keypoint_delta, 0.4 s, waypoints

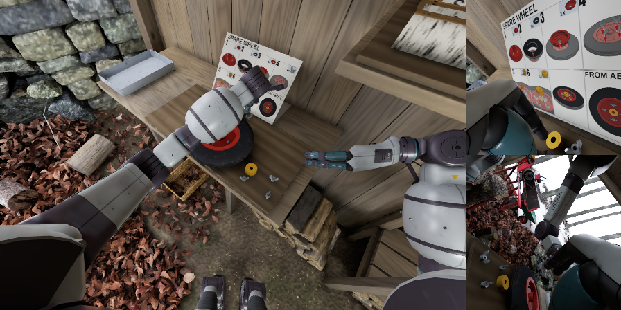R 293 477 316, -46 69 56, -89 -30 -35, 119, tips 21 -14 152, 30 130 154, 6 130 155. L 56 572 653, -2 100 7, 28 7 -96, 8, tips 21 -38 154, 24 -77 155, 8 -54 93. Base. Head 5 56. Camera 1528, 0 83 56, 100 0 0

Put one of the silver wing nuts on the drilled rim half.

R500500500500499500500500500t500500500i500500500 L515540512495499512492500494t500494499i500507499m500500499 B500500500 E499500
